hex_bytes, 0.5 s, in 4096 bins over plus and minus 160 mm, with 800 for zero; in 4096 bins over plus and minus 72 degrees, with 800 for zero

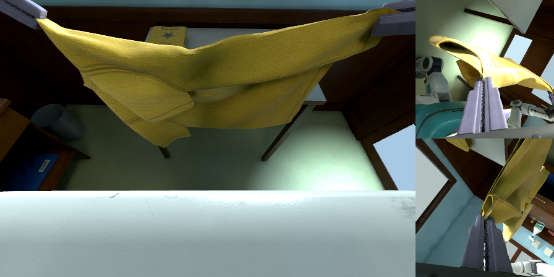R 227 93 224, -83 31 45, -28 46 -84, 3. L -221 88 229, 70 71 6, 57 -61 55, 2. Base. Head 0 60. Camera 1256, 0 87 50, 100 0 0

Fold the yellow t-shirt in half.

8327DE7A6800800800FFF82D7C57B080380F80AFFF800800800800800
